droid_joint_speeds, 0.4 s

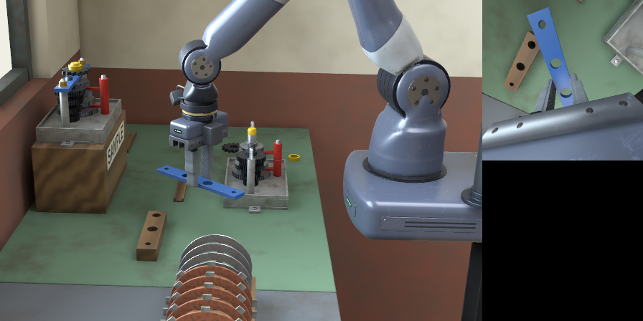R joints -11 36 99 0 45 50, 462 78 108, 0 0 -100, -62 -78 0, 27. Torso joints 575. Camera 368 1437 669, 1 -93 -36, -100 -2 2

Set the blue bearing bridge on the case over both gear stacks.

[0.27, -0.31, 0.20, -0.01, 0.09, -1.64, 0.84, 0.000]
